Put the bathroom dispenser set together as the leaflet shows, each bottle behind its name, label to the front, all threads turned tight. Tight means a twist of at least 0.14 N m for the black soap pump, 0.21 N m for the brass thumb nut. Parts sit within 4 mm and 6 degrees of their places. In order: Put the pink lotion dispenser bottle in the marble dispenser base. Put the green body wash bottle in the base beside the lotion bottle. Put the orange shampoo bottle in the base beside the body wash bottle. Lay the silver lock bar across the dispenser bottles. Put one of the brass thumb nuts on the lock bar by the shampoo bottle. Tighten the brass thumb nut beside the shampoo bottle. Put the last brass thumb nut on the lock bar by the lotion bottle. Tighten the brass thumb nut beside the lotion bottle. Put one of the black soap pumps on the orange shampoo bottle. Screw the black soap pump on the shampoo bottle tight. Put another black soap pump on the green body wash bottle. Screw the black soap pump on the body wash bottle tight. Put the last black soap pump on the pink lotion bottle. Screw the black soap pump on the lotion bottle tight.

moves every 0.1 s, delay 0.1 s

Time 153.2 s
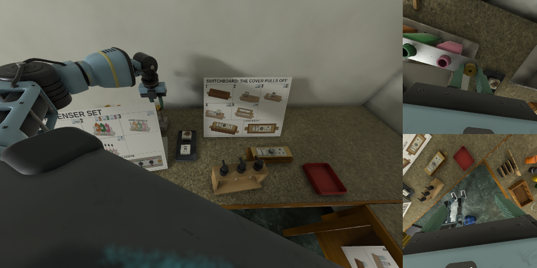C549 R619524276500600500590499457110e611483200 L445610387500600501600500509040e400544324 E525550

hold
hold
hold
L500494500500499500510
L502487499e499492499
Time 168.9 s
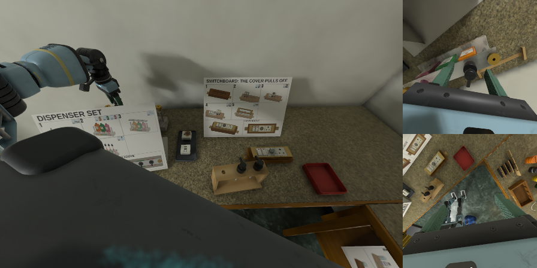C549 R619524276500600500590499457110e611483200 L394606387500600499409500540070e382541312 E525550

L500500500500442501500
L500499500500443501500
L500500500500443500500
L500500500501442500500e499497500
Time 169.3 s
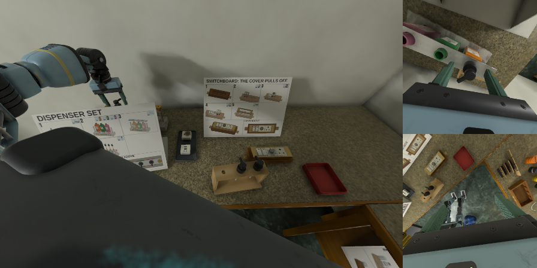C549 R619524276501600500590499457110e611483200 L395606387500600499410500457070e382541312 E525550

L500500500500442501500
L500500500500442501500
L500502500500443500500
L500504500500443500500
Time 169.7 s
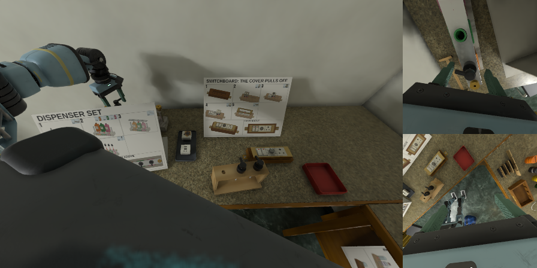C549 R619524276500600500590499457110e611483200 L394606387500600500473500404070e382541312 E525550

L500506500500448500500
L500506500500458501460
L500505499500473500460
L500502500500488500460
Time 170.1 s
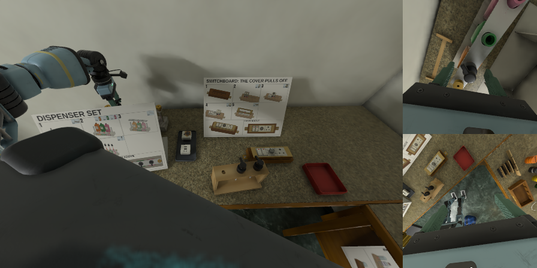C549 R619524276501600500590499457110e611483200 L394608387500600500541500409057e382542312 E525550

L500500500500497500460
L500500500500500500464
L500500500
hold
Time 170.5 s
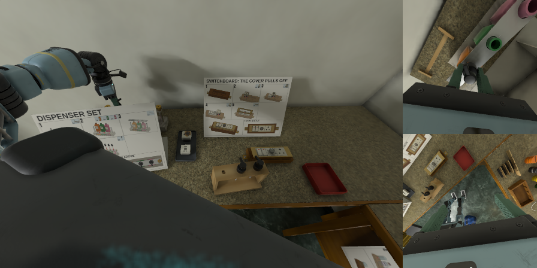C549 R619524276500600500590499457110e611483200 L394609387501600500547499412031e382542312 E525550

hold
L500500500500515500500
L500500500500531500500e501497501
L500500500499544500500
L500500500499552500500
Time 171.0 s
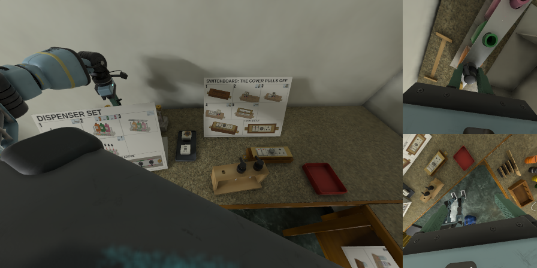C549 R619524276501600500590499457110e611483200 L394609387500600500518500402031e383541312 E525550

L500500500499557500500
L499500499499558500500
L500500499499557500500
L500500500499557500500e501498501
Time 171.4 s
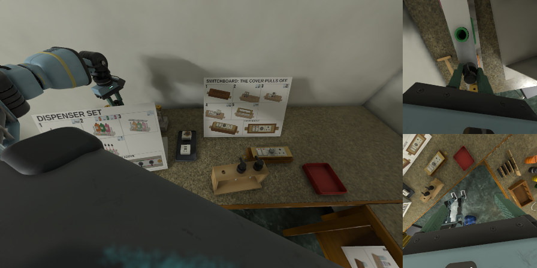C549 R619524276500600500590499457110e611483200 L394609387499600499439499421031e383542312 E525550

L500500500499558500500
L500500500499558500500
L500500499499558500500
L500500499499558500500
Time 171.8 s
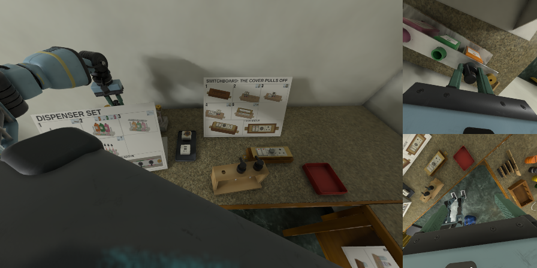C549 R619524276501600500590499457110e611483200 L394609387498600500400498494031e382542312 E525550

L501500499499558499500
L501500500500557499500e499498499
L500500499500557500500
L500500499500558500500
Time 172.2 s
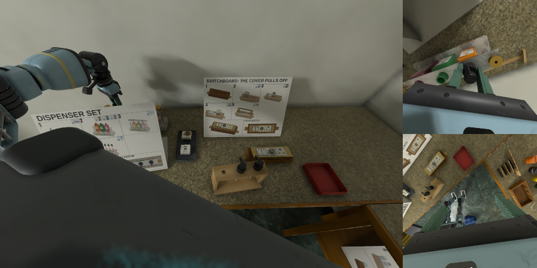C549 R619524276501600500590499457110e611483200 L395609387499600501430498571031e382542311 E525550

L501501499499558499500
L501500500499558499500
L501500499499558500500
L500500499499557500500
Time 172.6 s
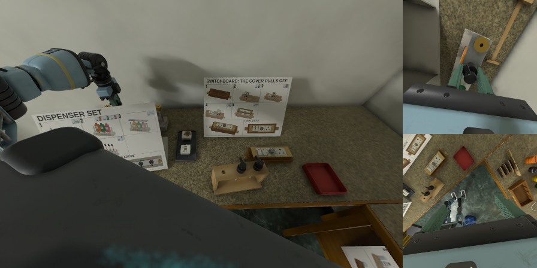C549 R619524276500600500590499457110e611483200 L395609387500600502509498600031e381543311 E525550

L500500499499557499500e501498501
L500500499499558499500
L500500499499558499500
L500500499499556500500
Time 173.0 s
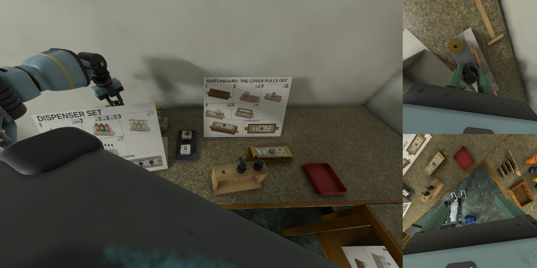C549 R619524276501600500590499457110e611483200 L395609387501600501581498559031e381543311 E525550

L500500499500548500500
L500500500500538500500
L500500500499521499500
L500500500499507499525
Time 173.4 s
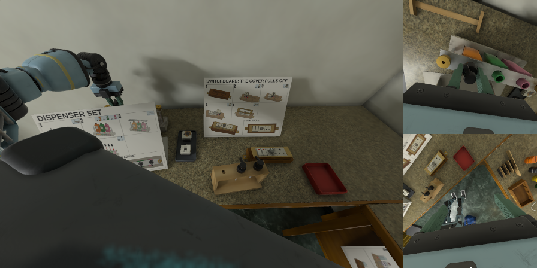C549 R619524276501600500590499457110e611483200 L394609387501600500600499499031e382543311 E525550

L501500499500501500500
hold
hold
L499499500500498500514
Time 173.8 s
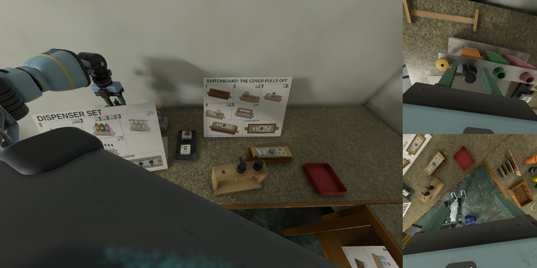C549 R619524276500600500590499457110e611483200 L395609387501600500600499497056e381543311 E525550

L500497501500486500500
L500494501500472500500
L499493500500458501500e500494500
L498494499500448501500
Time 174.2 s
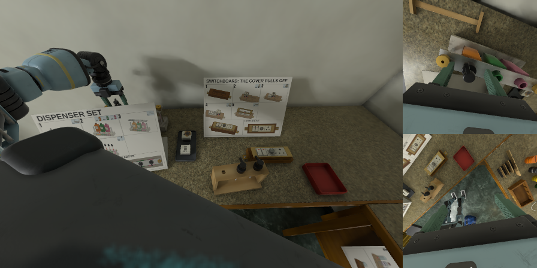C549 R619524276500600500590499457110e611483200 L395608387501600501597499525070e381542311 E525550

L500497500500445501500
L500500500499444501500
L500500501500444501500
L500500500500444500500
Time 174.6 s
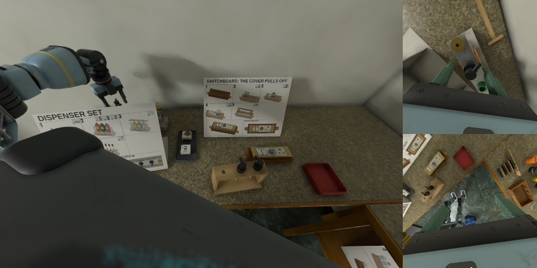C549 R619524276500600500590499457110e611483200 L395607387500600500548500588070e382542312 E525550

L500500500500444500500
L499500500500445501500e501497501
L500500500500445501500
L501500500501444500500
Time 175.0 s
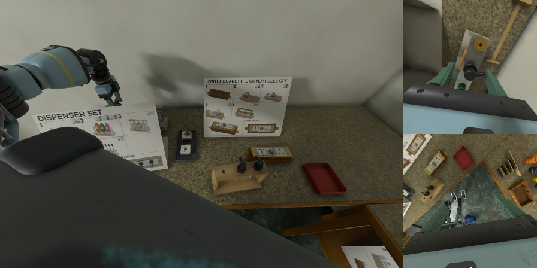C549 R619524276501600500590499457110e611483200 L394606387499600500468500595070e382541312 E525550

L500499500501444500500
L499500500500444501500
L500500500500444501500
L501500500500444500500e501497501
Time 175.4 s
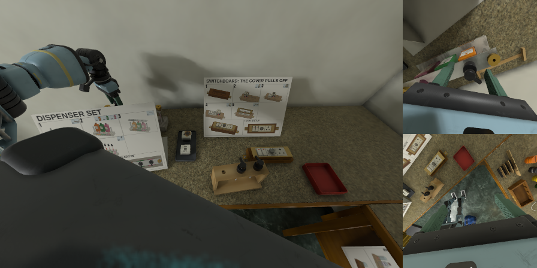C549 R619524276501600500590499457110e611483200 L394606387499600500408500540070e382542312 E525550

L500500500500444500500
L500500500500445500500
L500501500500453501500
L500500500500464501480
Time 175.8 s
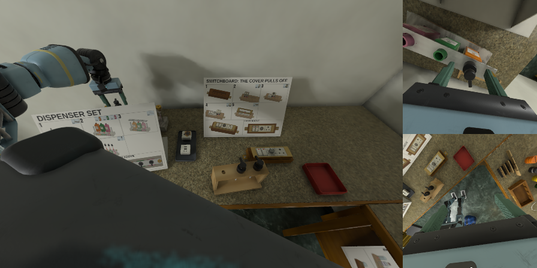C549 R619524276500600500590499457110e611483200 L394607387500600499405500469070e382541312 E525550

L500500500500480500500
L500500500500493500500
hold
L500501500
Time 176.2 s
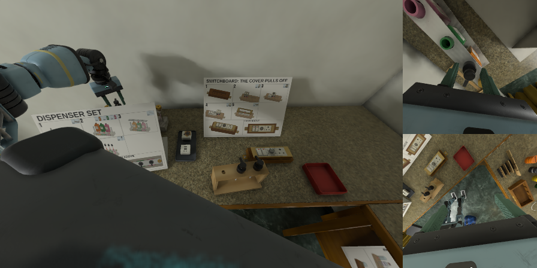C549 R619524276501600500590499457110e611483200 L394606387500600499421500438050e382541312 E525550

L500505500
L500509500500500500460
L500507500500500500460
L500503500500500500460
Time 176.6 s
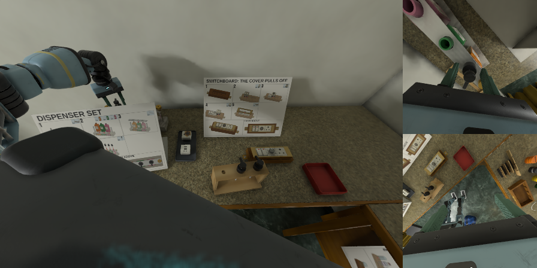C549 R619524276501600500590499457110e611483200 L394609387500600499421499439037e382542312 E525550

L500500500500500500469
hold
hold
L500500500500514500500
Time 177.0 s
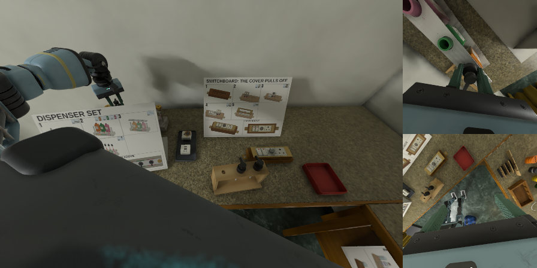C549 R619524276500600500590499457110e611483200 L394609387500600499421499439031e383542312 E525550

L500500500500529500500
L500500500500542499500
L500500499499551499500e501498501
L500500499499555499500
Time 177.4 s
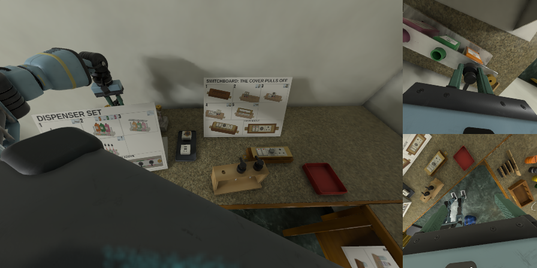C549 R619524276500600500590499457110e611483200 L394609387499600499402499482031e382542312 E525550

L501500500499556500500
L501500500499556500500
L500500500499556499500
L500500499499556499500
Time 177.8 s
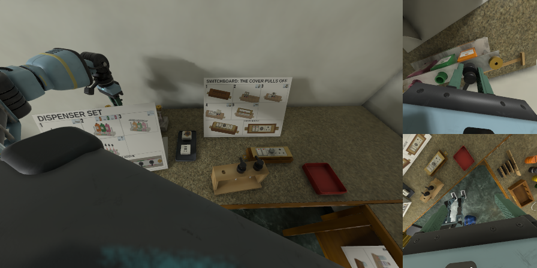C549 R619524276500600500590499457110e611483200 L394610387498600500427499568031e383543312 E525550

L500500499500556499500e498499500
L500500499499556499500
L500500499499556499500
L500500499499556500500
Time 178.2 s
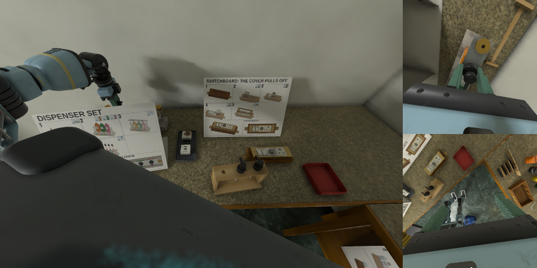C549 R619524276501600500590499457110e611483200 L394609387499600502501498600031e381543311 E525550

L500500499499556500500
L500500499499556500500
L500500499499556500500e501498502
L500500499499556500500
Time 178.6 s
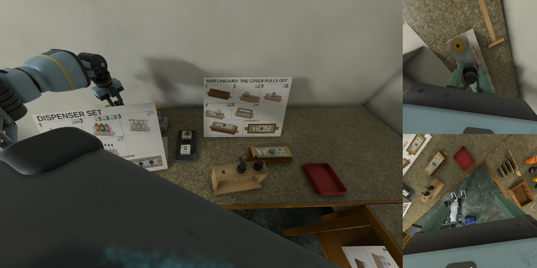C549 R619524276500600500590499457110e611483200 L394610387500600503575498566031e381543311 E525550

L500500500499555500500
L500500500499547500500
L500500499499537500500
L500500499500521500500
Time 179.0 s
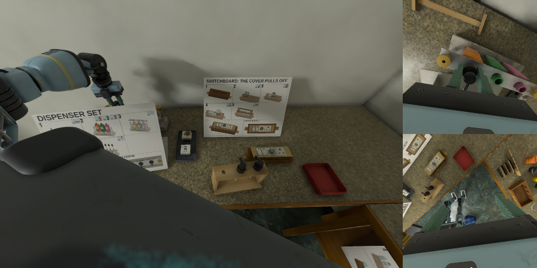C549 R619524276500600500590499457110e611483200 L394610387501600501600499505031e381543311 E525550

L500500500500508500500
hold
hold
hold
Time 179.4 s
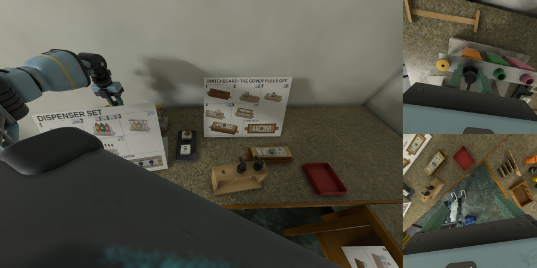C549 R619524276500600500590499457110e611483200 L394610387501600501600499498031e381543311 E525550

L500500500500501500513
hold
hold
hold
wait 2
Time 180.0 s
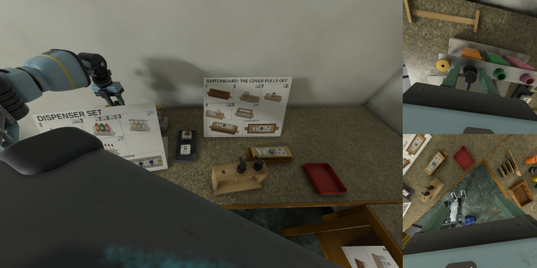C549 R619524276501600500590499457110e611483200 L394610387501600501600499498044e382543311 E525550

L500494500
L501486500500500500506
L503474498
L508466496500499500500
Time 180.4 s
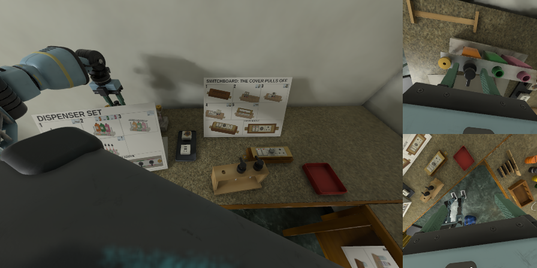C549 R619524276501600500590499457110e611483200 L395604387501600501600499498050e381542310 E525550

L520463489500497500500
L534466481500495500500
L544470474500494501500e494490494
L551473470499493501500
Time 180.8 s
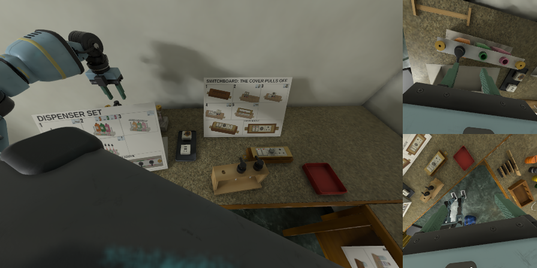C549 R619524276501600500590499457110e611483200 L408589379501600502600499504050e378538307 E525550

L554474469499492500500
L554475469499492499500
L554476468499493499500
L556478468499493500500
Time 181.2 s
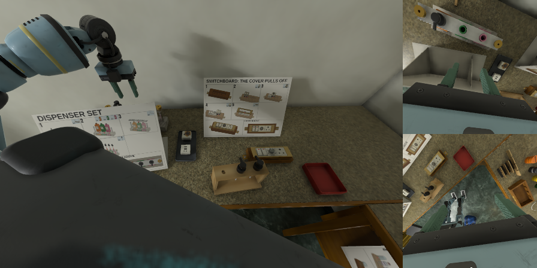C549 R619524276501600500590499457110e611483200 L431578366501600501599499515050e379535309 E525550

L557485468499492500500e516488514
L558492467499492500500e520487516
L557500466499492500500e524490518
L558506466499492499500e527491519
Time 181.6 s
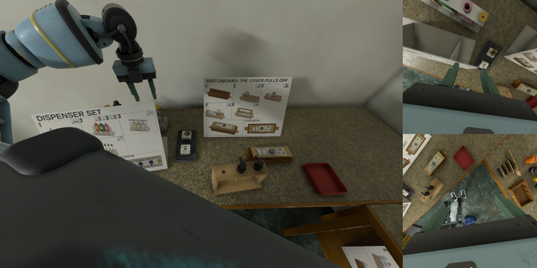C549 R619524276501600500590499457110e611483200 L455574352500600501596500527050e388530315 E525550

L557514466499492499500
L557517467499492500500
L558518467500492500500
L557518467500492499500e547495520
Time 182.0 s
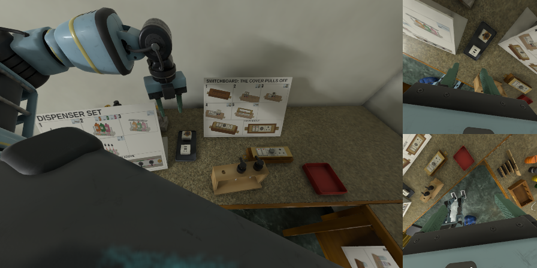C549 R619524276501600500590499457110e611483200 L479580337499600501592500538050e404528325 E525550

L555518467499492499500e551497518
L556518468499492499500e555497515
L556519468500492500500
L556517468500492499500
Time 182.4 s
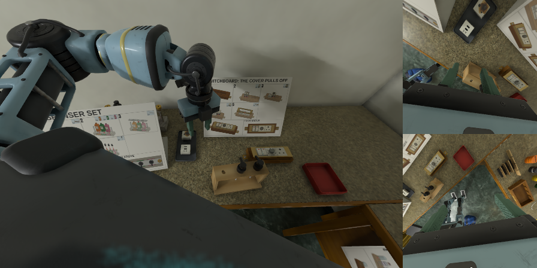C549 R619524276501600500590499457110e611483200 L504588324499600501587500549050e428527332 E525550

L556520466499492499500
L555518468500492499500
L551518471500493500500e558506495
L544518475500494500500e550506492
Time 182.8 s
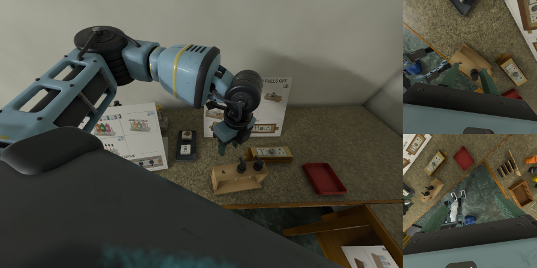C549 R619524276501600500590499457110e611483200 L527596310499600500581501559050e454530331 E525550

L530515483500496499500
L516510491500498499500
L506507497
hold
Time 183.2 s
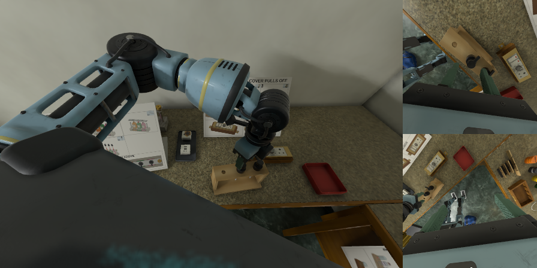C549 R619524276501600500590499457110e611483200 L536601305500600500579500562050e464533329 E525550

hold
hold
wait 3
L500504501500499500500
L500510501
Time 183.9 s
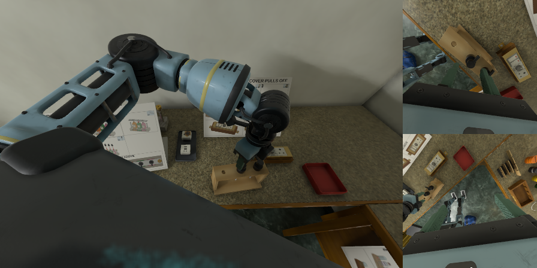C549 R619524276501600500590499457110e611483200 L536601305500600500579500562050e464533329 E525550

L500519502
L500525502501499500500
L500526501
L500523500
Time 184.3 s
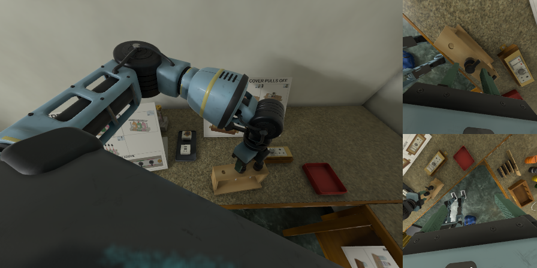C549 R619524276500600500590499457110e611483200 L536609306500600500578500563050e465538329 E525550

L500515500
L500508500
hold
L500501500
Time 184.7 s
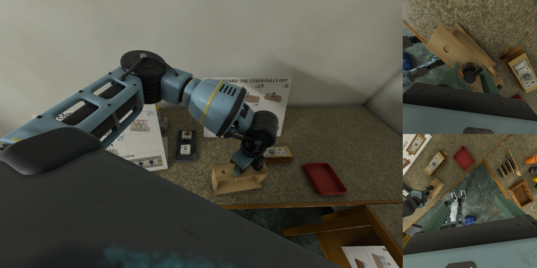C549 R619524276501600500590499457110e611483200 L536615306500600501578500563050e465541329 E525550

hold
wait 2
L500500500500500500460
L500500500500500500460
L500500500500500500460
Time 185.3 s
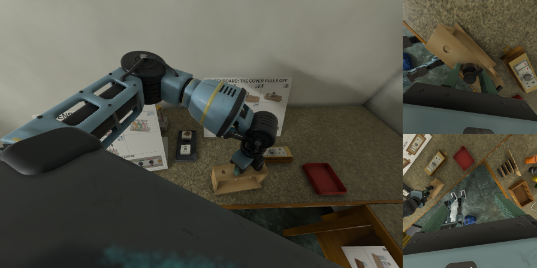C549 R619524276500600500590499457110e611483200 L536615306500600501578500563032e465541329 E525550

L500500500500500500469
hold
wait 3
L500491500
L500479500
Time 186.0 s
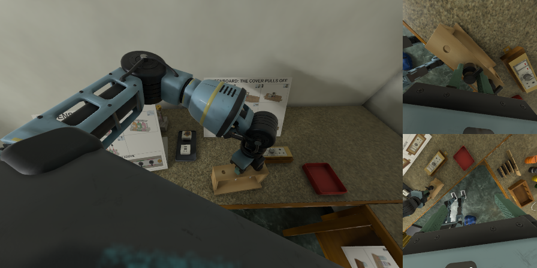C549 R619524276500600500590499457110e611483200 L536614306500600501578500563031e465540329 E525550

L500462501
L500449501
L499440501499499500500e493466498
L497441503499497500500e491466497
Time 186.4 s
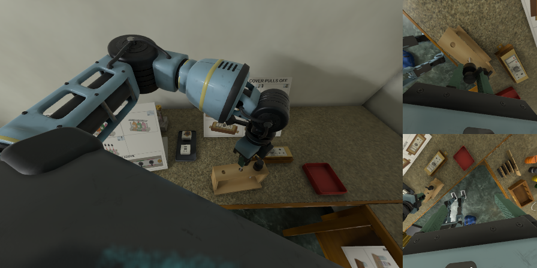C549 R619524276500600500590499457110e611483200 L535593306500600500577499563031e462529329 E525550

L488452512500490500500
L477465523500482501500
L464482533500472501500
L455494540500465500500
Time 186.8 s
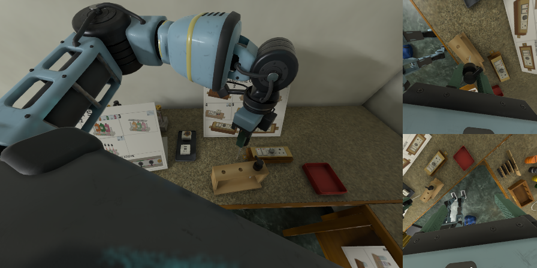C549 R619524276500600500590499457110e611483200 L526578315500600500558500581031e450521330 E525550

L451499543500462500500
L450499543500462501500e447498499
L449499542500462501500
L448499541500461501500
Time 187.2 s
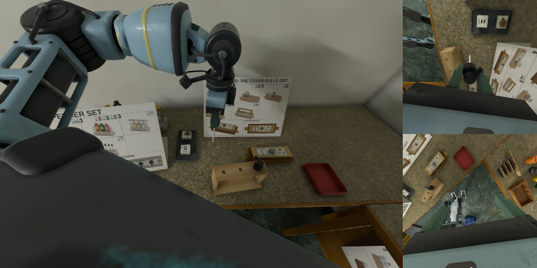C549 R619524276500600500590499457110e611483200 L505577333500600500505500600031e427521330 E525550

L447500539500461501500
L447499538500462500500
L446499538500462500500e460503487
L445499537500461501500
